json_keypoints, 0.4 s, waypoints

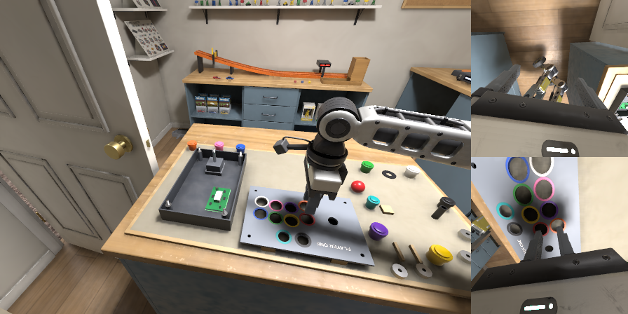R 353 -293 65, 0 0 -100, 86 -51 0, 29. L 250 360 195, 0 0 -100, 71 -70 0, 110. Base. Camera 122 -29 419, 76 -27 -59, -34 -94 0
{"right": {"points": [353.1, -292.3, 184.7, 332.4, -280.3, 64.6, 374.3, -304.9, 64.7]}, "left": {"points": [249.4, 359.8, 314.8, 296.1, 314.3, 195.0, 203.3, 405.4, 194.7]}, "base": [0.0, 0.0, 0.000]}

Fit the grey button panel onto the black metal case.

{"right": {"points": [352.2, -292.4, 151.2, 331.6, -280.4, 31.1, 373.4, -305.0, 31.3]}, "base": [-0.1, 0.0, 0.000]}
